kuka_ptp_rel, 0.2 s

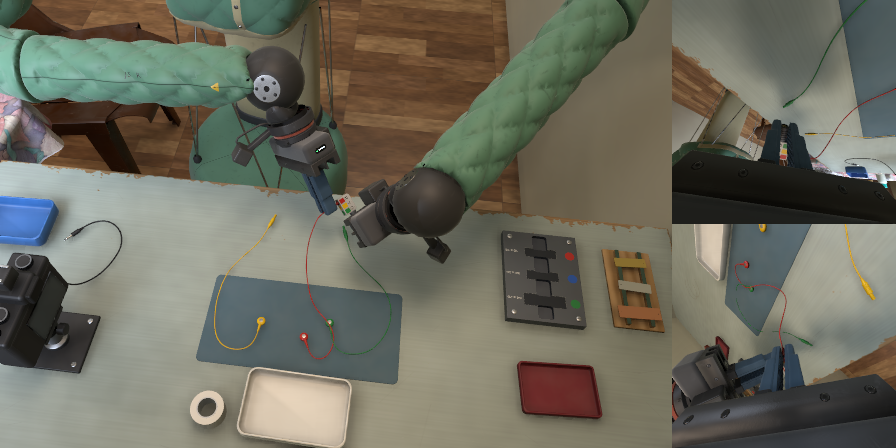R joints 90 2 -88 101 65 -69 138, 647 378 96, 33 46 -83, -47 -68 -56, 5. L joints -48 114 36 105 136 -78 76, 645 431 72, -32 -46 -83, 82 -58 0, 10. Torso joints 504. Camera 1127 509 807, -53 -13 -84, -25 97 1

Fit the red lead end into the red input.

R: PTP_REL {A1 -0.06, A2 -0.41, A3 -0.03, A4 0.10, A5 -0.27, A6 -0.19, A7 0.50}
R: GRIP(0.3)
L: GRIP(0.2)
